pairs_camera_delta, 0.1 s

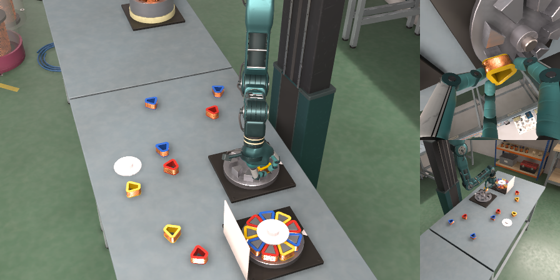R 173 89 1732, 32 47 82, 42 -85 33, 36, tips 0 -14 153, 43 25 154, -13 7 153. Base. Camera 1296, 0 -75 -66

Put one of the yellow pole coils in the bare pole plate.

position x=+0 y=+2 z=+6 rotation rx=+0.3 ry=+0.1 rz=+0.0 grip=-15 thumb thumb_x=+0 thumb_y=+4 thumb_z=-2 index index_x=-14 index_y=-8 index_z=-2 middle middle_x=+4 middle_y=-2 middle_z=-2 | base forward=+0 left=+0 turn_left=+0.0
